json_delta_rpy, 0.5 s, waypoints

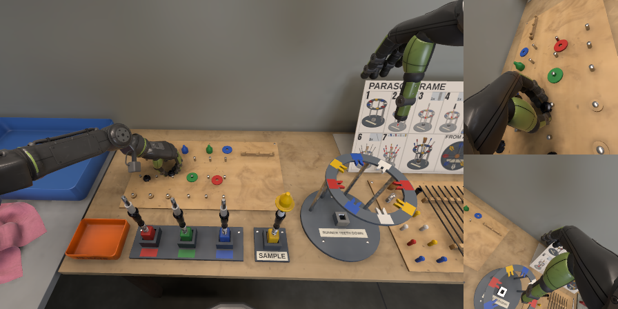R 423 -253 412, 0 0 -100, 100 0 0, 96, tips 15 -12 123, 21 106 124, 4 106 125, -13 107 122, -28 104 102. L 555 205 15, -1 -1 -100, -48 88 0, 17, tips 15 -29 125, 24 -63 125, 6 -59 125, -10 -40 66, -21 -39 59. Base. Head 0 49. Camera 101 -1 619, 66 0 -75, 0 -100 0

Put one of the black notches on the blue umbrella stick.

{"right": {"position": {"x": 0.1, "y": 0.5, "z": 0.2}, "rotation": {"roll": 0.0, "pitch": -0.1, "yaw": 0.0}}, "left": {"position": {"x": -13.3, "y": -11.1, "z": 50.7}, "rotation": {"roll": -0.3, "pitch": 0.0, "yaw": 0.7}, "grip": 0.00, "thumb": {"thumb_x": 1.2, "thumb_y": -12.5, "thumb_z": -3.5}, "index": {"index_x": -1.0, "index_y": 5.0, "index_z": -2.0}, "middle": {"middle_x": 0.0, "middle_y": 5.0, "middle_z": -2.0}, "ring": {"ring_x": 0.0, "ring_y": 0.0, "ring_z": -5.2}, "little": {"little_x": 0.9, "little_y": -1.0, "little_z": -4.2}}, "base": {"forward": -0.1, "left": 0.0, "turn_left": 0.0}}
